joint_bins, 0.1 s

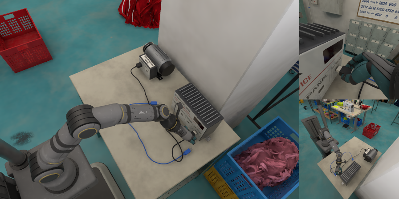R joints 8 36 -1 88 -64 37 142, 621 -182 56, 55 -2 -84, -4 -100 0, 19, tips 13 25 104, 18 56 105, 4 57 104. Torso joints 494. Base. Camera 230 -362 925, 33 43 -84, 82 -57 3

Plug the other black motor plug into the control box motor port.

128 129 128 126 129 128 127 13 128 128 128 128 128 128 128 128 128 128 128 128 128
